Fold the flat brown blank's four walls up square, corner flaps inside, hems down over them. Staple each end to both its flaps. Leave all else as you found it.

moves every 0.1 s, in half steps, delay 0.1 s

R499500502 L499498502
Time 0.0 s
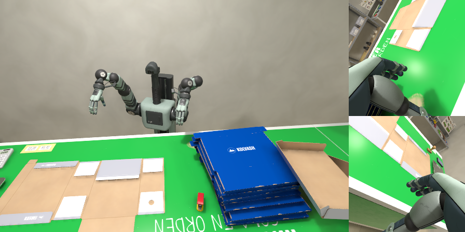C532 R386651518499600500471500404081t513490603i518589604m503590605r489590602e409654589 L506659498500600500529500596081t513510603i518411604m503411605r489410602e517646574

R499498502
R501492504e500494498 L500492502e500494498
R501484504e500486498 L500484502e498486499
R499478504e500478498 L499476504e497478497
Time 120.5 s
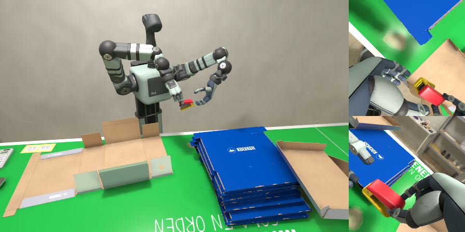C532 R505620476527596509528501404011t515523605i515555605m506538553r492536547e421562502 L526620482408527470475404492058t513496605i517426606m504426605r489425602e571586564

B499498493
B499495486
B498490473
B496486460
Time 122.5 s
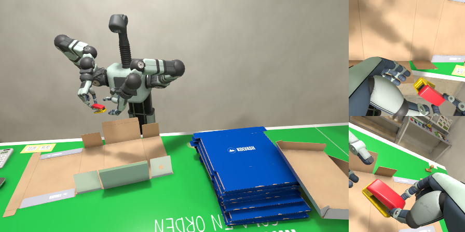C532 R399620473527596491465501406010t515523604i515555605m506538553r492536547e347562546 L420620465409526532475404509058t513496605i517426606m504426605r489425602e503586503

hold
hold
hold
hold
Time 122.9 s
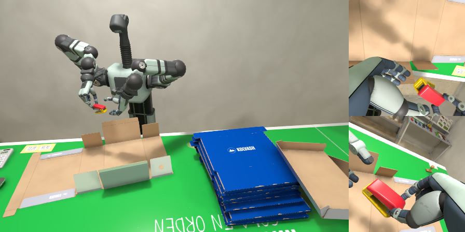C532 R399620472527596491465501406010t515523604i515555605m506538553r492536547e347562546 L420620465409526532475403509058t513496605i517426606m504426605r489425602e503586503

hold
hold
L467516507505508505500
L435530511508514509500
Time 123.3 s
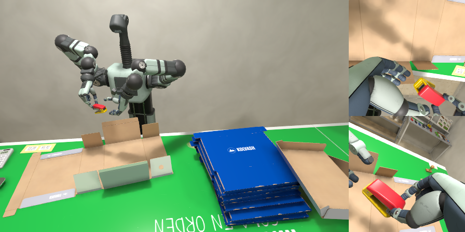C532 R399620472527596491465501406010t515523604i515555605m506538553r492536547e347562546 L419620465409525533476403508058t513496605i517426606m504426605r489425602e503586503

L437526512507510505500
L454512516
L465506520
L469506519
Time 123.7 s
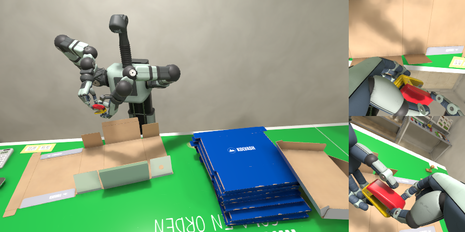C532 R398620472527596491465501406010t515523604i515555605m506538553r492536547e347562546 L407625468411521540479402506058t513496605i517426606m504426605r489425602e496590498

L468506517
L468506515
L479504509
hold
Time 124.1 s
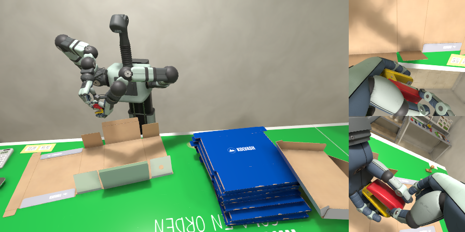C532 R399620473527596491465501406010t515523604i515555605m506538553r492536547e347562546 L400627471411521539480402506058t513496605i517426606m504426605r489425602e493592496

hold
Li500501500m500502500r500501500
Lt500496500i500504500m500505500r500505500
Lt500493500i500507500m500508500r500508500
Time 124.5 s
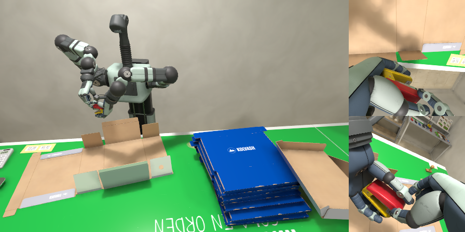C532 R399620473527596491465501406010t515523604i515555605m506538553r492536547e347562546 L400627471410521539480402506057t513496605i517426606m504427605r489426602e493592496

Lt500490500i500510500m500505500r500510500
Lt500491500i500504500m500505500r500505500
Rt501525491i502475489 Lt500497500i500499500m500499500r500504500
L501498504t500501500i500501500m500501500r500503500
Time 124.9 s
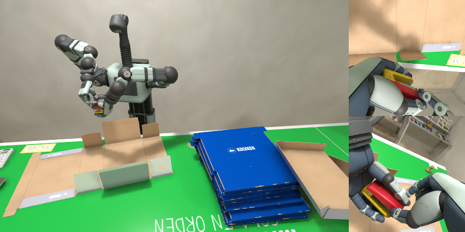C532 R399620472527596491465501406010t515523604i515555605m506538553r492536547e347562546 L400627471410521539480402506042t513487605i517433606m504433606r489435603e493592496

Lt500497499i500505499m500502499r500504500
Lt500496499
Lt500495499i500505499m500503499r500503500
Lt500495500i500504500r500503500
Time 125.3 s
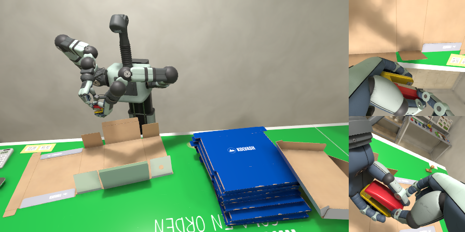C532 R399620472527596491465501406010t513523605i516554606m506538553r492536547e347562546 L400627471410521539480402506039t513486604i518435605m504434605r489438603e493592496

Lm500502500
Rt504525490i501475489 Lm500502500
Lt500495499i500504499m500503500r500502500
Rt503516495i501484494 Lt500491498i500506499
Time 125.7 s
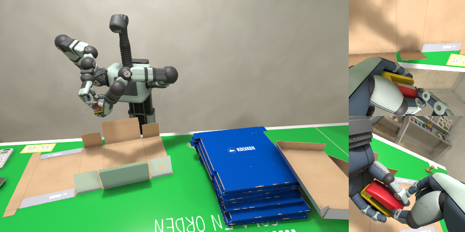C532 R399620472527596491465501406010t513523605i515555605m506538553r492536547e347562546 L400627471410521539480402506037t513485605i518437605m504436605r489440603e493592496

Rt500503499i502497499 Lt500490498m500503500
Rt499500500i501500500 Lt501490499i500505500
Rt499499500i501500500 Lt500492499m500502500r500502500
Ri501501500 Lt500495500m500502500
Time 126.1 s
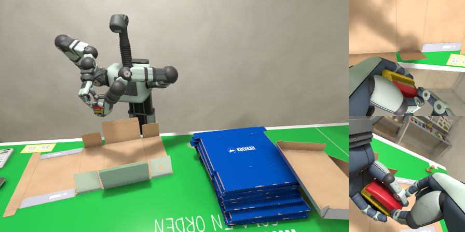C532 R399620472527596491465501406013t514522605i515556606m506538553r492536547e347562546 L400627471410521539480402506030t513481604i518439605m504438605r489442603e493592496

Rt499499500 Lt500498500r500502499
Rt500496500i501504500 Lt500499500i500502500
Rt499492500i499508500m500499504r500499504 Lt500499500
Rt499492500i497509500m500500505 Lt500499500i500501500
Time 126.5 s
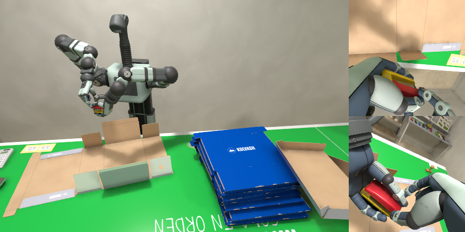C532 R399620472527596491465501406018t513518605i517560606m506537554r492535547e347562546 L400627471410521539480402506031t513483605i518439606m504439605r489444602e493592496

Ri497505500m500500505r500500505 Lt501499500m500501500
Rm500500505r500499505 Lt501499500
Ri499500500m500499504r500499504
R497488505r500499503 Lt500495499i499503499
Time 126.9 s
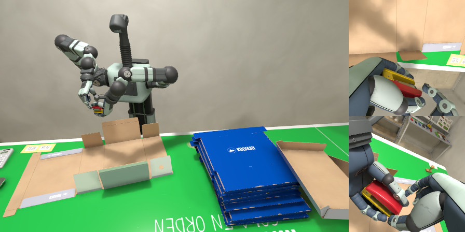C532 R399620472527596491465501406026t512513605i514565606m506537560r492534553e347562546 L400627471410521539480402506033t513484605i518439606m504438605r489444602e493592496

R489458508m500500502 Lt500490498i499505499m500503499
R481430509 Lt500489498i499506499
R477422510 Lt501490498i500507499m500504499r500502500
R481434509 Lm500504499
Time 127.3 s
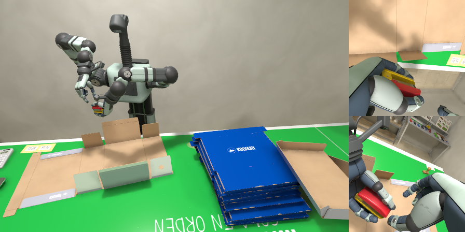C532 R395608474527596491465501407026t512512605i513565606m506537563r492534555e347559552 L400627471410521539480402506029t513481604i517440605m504439605r489445602e493592496

R491464506
hold
R500500502
hold
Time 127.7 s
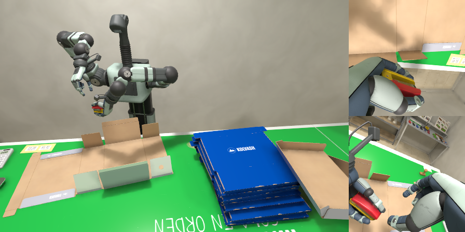C532 R394603474527596491464501407026t512512605i513565606m506537563r492534555e347558553 L400627471410521539480402506028t513481604i518440605m504440605r489446602e493592496

Rt500498500i499503500
Rt500494500i499507500
Rt500491500i499510500
Rt500489500i500511500
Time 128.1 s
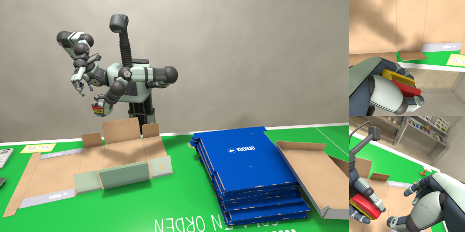C532 R394603474527596491464501407032t512509605i512570606m506537563r492534555e347558554 L400627471410521539480402506028t513481604i518440605m504440605r489446602e493592496

Rt500489500i500511500
Rt500489499i500510499
Rt501489498i501509498
hold
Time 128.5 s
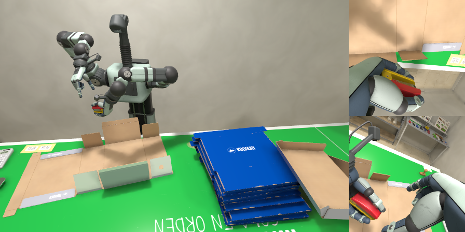C532 R394603474527596491464501407052t512496604i512584605m506537563r492534555e347558554 L400627471410521539480402506028t513481604i518440605m504440605r489446602e493592496

hold
Rt500498500
R498502502500498498500t500507501i500494501 L502500502498500500500
R490522502505488493500t500511501i500490501 L514504498486504498500
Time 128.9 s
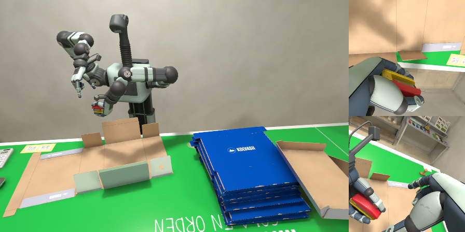C532 R394604474527596491465501406058t513491603i513587604m506537563r492534555e347559553 L400627471410521539480402506028t513481604i518440605m504440605r489446602e493592496

R482544499512478488500t500513501i500488501 L523510494473510494500
R478554500514472484500t500512500i500489500 L527512492468514493500
R476558500511472482500t499511500i499490500 L529512491468514493500
R474560500509472480500t500511500i500490500 L529512493468514493500
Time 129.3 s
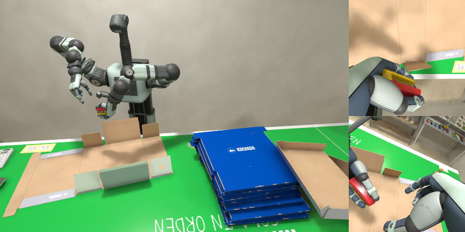C532 R391613474537593504482512402038t513505604i513573605m506537563r492534555e337564551 L405630469415532541478406526028t513481604i518440605m504440605r489446602e496589498

R476560502507474479500t500505500i500494500 L530512495468514491500
R476564502504474477500t500503500i500495500 L531512493468514491500
R476568502502476475500t500502500i500497500 L529512493470516491500
R474572502500478474500t500503500 L529512493472516488500
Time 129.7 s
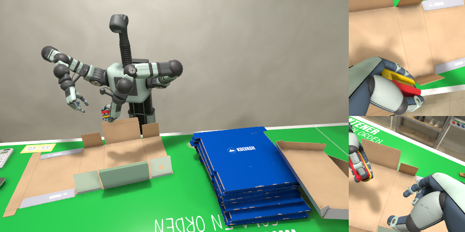C532 R386627474549585517504518402026t513512604i513565605m506537563r492534555e322577548 L412633467422547541477417550028t513481604i518440605m504440605r489446602e499586501

R470576501498480472500t500502500i500497500e445584497 L529512491472516488500t499491499m500504499
R470580503494484473500t500506499i500493499m500500498r500500498e450586502 L529512491472516488500
R468586503491486471500t500499500i499500500m499500500r500500501e455588507 L529512493471518486500
R468592505487492470500t500500501i500502500r500500501 L530512495471518486500
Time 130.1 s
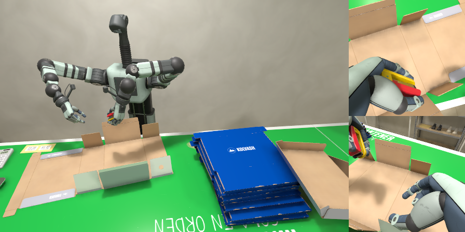C532 R380644475563574523522512403019t513516604i513560605m505537562r492534554e310595548 L419636464432562539478432570029t512481605i518441605m504440605r489446602e502583504

R468590505485496472500t500499501m500500501r500500501 L531512493473518486500
R481554505489500484500 L531512493475518484500t501491498
R494516503 L531512493475518484500
R502500502500500500500 L531512493475518484500e505498503
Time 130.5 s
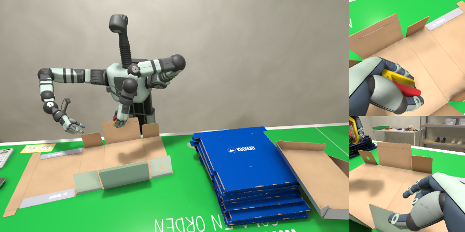C532 R375658475574564519526500403022t513515605i513563605m505537562r492534556e303610552 L426640462445576534482450585028t512481605i518441605m504440605r489446602e503581507

L531512493475518484500
L531514493477518481500
L529514493477518481500
L527512494477518481500
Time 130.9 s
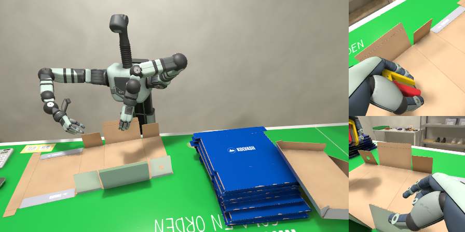C532 R375658475574564520526500403022t513515605i513563605m505537562r492534556e303610552 L433643460461588526490468594028t512481605i518441605m504440605r489446602e505580509

L530514495478518479500
L530514495480520479500
L529514493480520479500
L529514493480518479500t502491498
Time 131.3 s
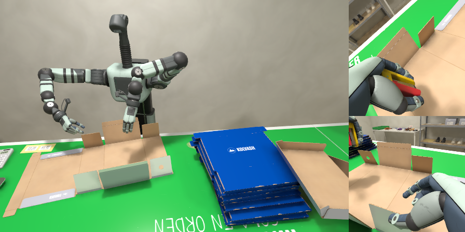C532 R375658475574564520526500403022t513515605i513563605m505537562r492534556e303610552 L439647457478596516501484599028t512481605i518441605m504440605r489446602e506579510

L529514493480518477500
L529514493480518477500
L528514496482518479500
R503498504 L518508499490510487500
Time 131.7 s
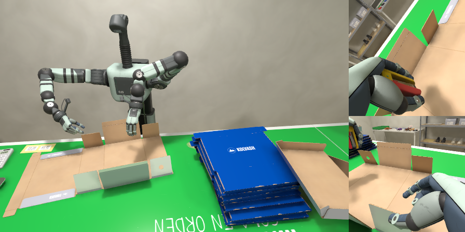C532 R375658475574564520526500403022t513515605i513563605m505537562r492534556e303610552 L446650455496600503514498599028t513481604i518441605m504440605r489446602e507578511

hold
L502498502500500498500
hold
R500502502 L500506502
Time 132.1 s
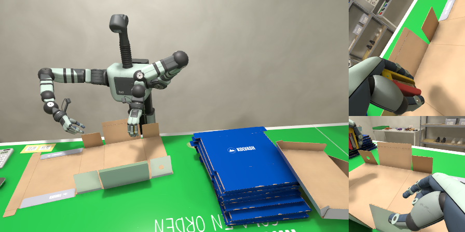C532 R375658475574564520526500403022t513515605i513563605m505537562r492534556e303610552 L448651455501600500517500599028t513481604i518441605m504440605r489446602e507578512

R500516502 L500544502
R500530502 L502586500e496542462
R500536500 L502602498e495554456
R498538500 L502604500
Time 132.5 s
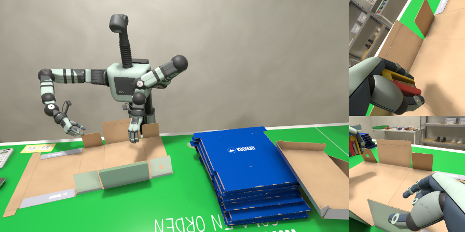C532 R375664475574564520526500403022t513515605i513563605m505537562r492534556e303612551 L448666454500600500517500599028t514481604i518441605m504440605r489446602e506585505

R498536502 L500604502
R499534504 L500598502
R501520504 L502574502
L502544502
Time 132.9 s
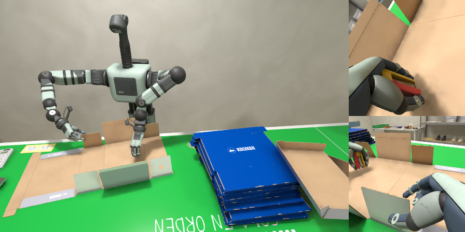C532 R375671475574564520526500403022t513515605i513563605m505537562r492534556e304614549 L448686454500600501517499599028t514481604i518441605m504440605r489446602e503593499

L503520504t499491498m500504498
hold
hold
hold
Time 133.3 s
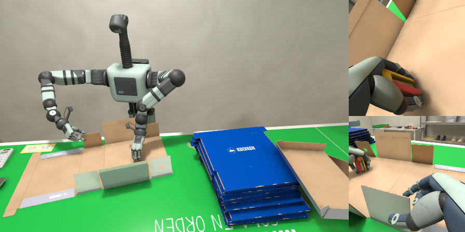C532 R375671475574564520526500403022t513515605i513563605m505537562r492534556e304615549 L448689454500600500517500599028t512481604i518441605m504440604r489446602e503597497

hold
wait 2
R502500500
hold
R502498502
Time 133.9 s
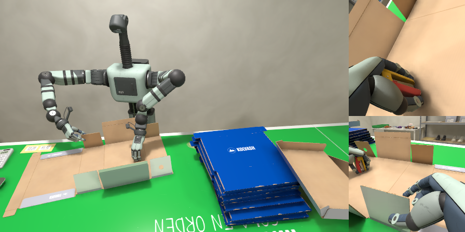C532 R375671475574564520526500403022t513515605i513563605m505537562r492534556e304615549 L448689454500600500517500599028t512481604i518441605m504440604r489446602e503597497

hold
R502498502
L502504502
L502508502t501491498m500504499
L503512504
L503514504
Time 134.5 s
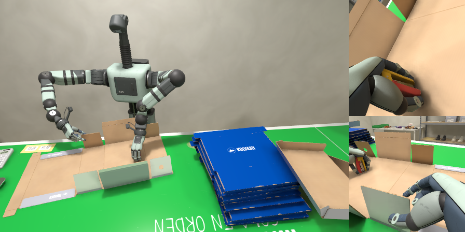C532 R375671475574564520526500403022t513515605i513563605m505537562r492534556e304615549 L447690454500600499517501599028t512482604i518441605m504441604r489446602e502597497

hold
L502514502
L502516502
hold
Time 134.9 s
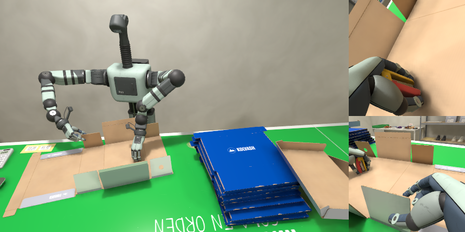C532 R375671475574564520526500403022t513515605i513563605m505537562r492534556e304615549 L447690454500600499517501599028t513482604i518441605m504441604r489446602e502597496

hold
Rt500505499i500497500
Rt500507499i500496500 L505516503
Rt500506500
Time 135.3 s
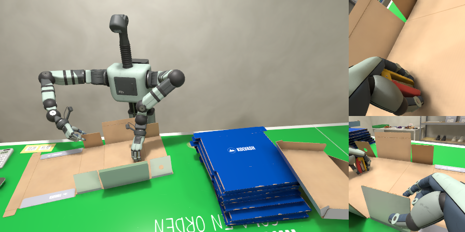C532 R375671475574564520526500403021t513516605i513562605m505537562r492534556e304615548 L447690454500600498517502599027t513482604i518442605m504442604r489447602e502597496

Rt500504500i500496500 Li500505499m500502501
Rt500503500i500496500
Rt500504500i500496500 L505516505504500499500
Ri500496500
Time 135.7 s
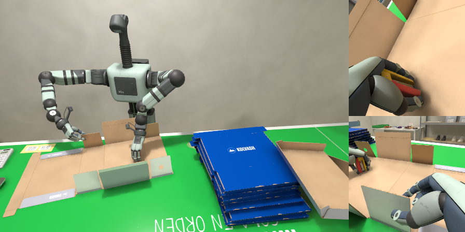C532 R375671475574564520526500403012t513523604i513558605m505537562r492534556e304615548 L447690454500600498517502599027t513481604i518442605m504442605r489447602e502597496

Rt500504500i500496500 Lt501490499i500506499m500503499r500501500
Rt500504500i500496500
Rt500504500i500496500
Rt500504500i500496500
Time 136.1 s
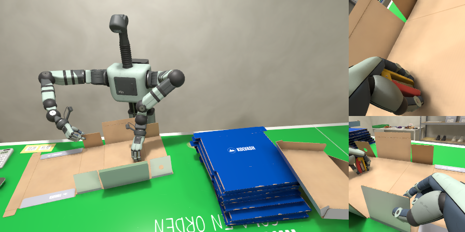C532 R375671475574564520526500403004t513528604i513552605m505537562r492534556e304615549 L447690454500600498517502599027t513482605i518442605m504442605r489447602e502597496

Rt500504500i501496500
Rt500504500i501496500
Rt500504500i501495500
Rt500505500i500496500
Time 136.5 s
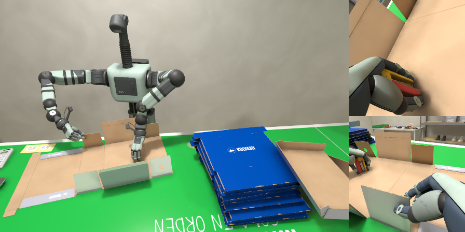C532 R375671475574564520526500403000t513532605i514548605m505537562r492534556e304615549 L447690454500600498517502599028t513482605i518442605m504441605r489447602e502597496

Ri500495500
Rt500505498i500495498
Rt501515493i503484492m500500498r500500498
Rt503525487i505476486m500500497
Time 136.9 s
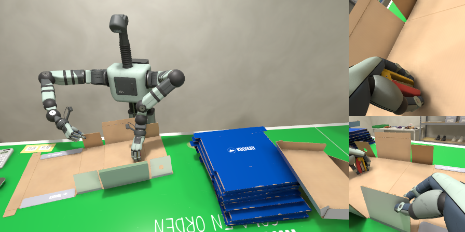C532 R375671475574564520526500403000t513534605i514545606m505537562r492534555e304615549 L447690454500600498517502599028t513482605i518442605m504441605r489447602e502597496

Rt503526486i505475486r500500497
Rt503526486m500500497
Rr500500498
Rm500500497r500500498
R502498498t503525487r500500498
hold
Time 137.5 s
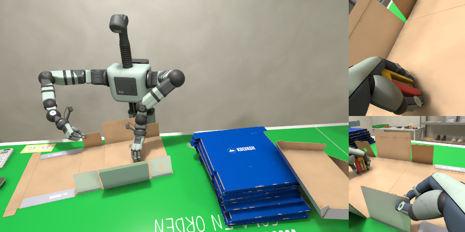C532 R375671475574564520526500403000t513536604i514544605m505537557r492534551e304615549 L447690454500600498517502599028t513482605i518442605m504441605r489447602e502597496

Rm500500498r500500498
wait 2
R517486503497500509500i505475485m500500498r500501498
R530472509495500519500
R536468512494500525500
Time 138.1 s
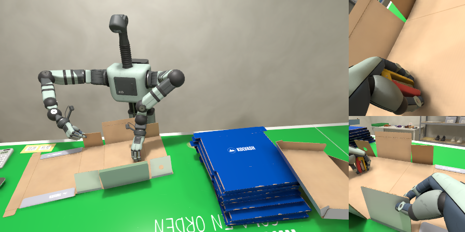C532 R377668476570569518526500403000t513536604i514544605m505537554r492535548e304612548 L447690454500600498517502599028t512482605i518442605m504442605r489447602e502597496

R539468514494500525500
R538474512494498525500m500501499r500501499
R538478508494498523500
R538480508493500521500
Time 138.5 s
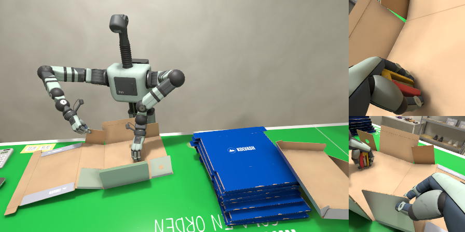C532 R384664478555582515526500403000t513536604i514544605m505538553r492536547e308603546 L447690454500600498517502599028t513482605i518442605m504441605r489447602e502597496

R538482510495500521500
R540484510495500521500
R542486509493500521500
R542490509493500519500
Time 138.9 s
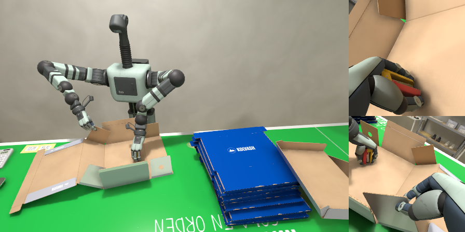C532 R391661480543590511526500403000t513536604i514544605m505538553r492536546e313596542 L447690454500600498517502599028t513482605i518442605m504441605r489447602e502597496

R542490509495498519500e546464468
R542494509495498521500e551464467
R542498511495500521500
R544500511495500521500
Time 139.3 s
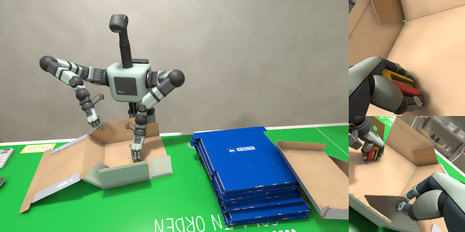C532 R399661482525596507526500403000t513536604i514544605m505538553r492536546e326585533 L447690454500600498517502599028t513482605i518442605m504441605r489447602e502597496

R544500509493500521500
R542504509493500519500
R540508512495500519500
R540510512495500521500
